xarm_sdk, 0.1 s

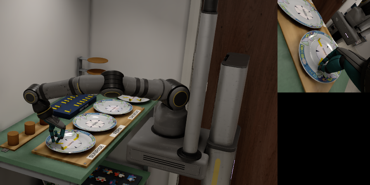R 483 187 24, 13 5 -99, -92 -37 -14, 0, tips 12 33 105, 14 47 106, 5 37 59. Base. Camera -238 1326 731, 30 -89 -34, -94 -34 8
arm.set_servo_cartesian([482.9, 186.8, 23.6, -172.1, 0.2, -67.7])
arm.set_gripper_position(0)
arm.move_thumb(12.5, 32.6, 105.0)
arm.move_index(13.9, 46.7, 105.8)
arm.move_middle(5.3, 36.8, 58.6)
base.move(0.0, 0.0, 0.0)

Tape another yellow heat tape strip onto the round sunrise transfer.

arm.set_servo_cartesian([483.0, 186.8, 32.0, -172.1, 0.2, -67.7])
arm.set_gripper_position(48)
arm.move_thumb(12.5, 26.9, 105.0)
arm.move_index(12.9, 52.4, 105.8)
arm.move_middle(5.3, 36.9, 60.1)
base.move(-0.1, -0.1, 0.0)
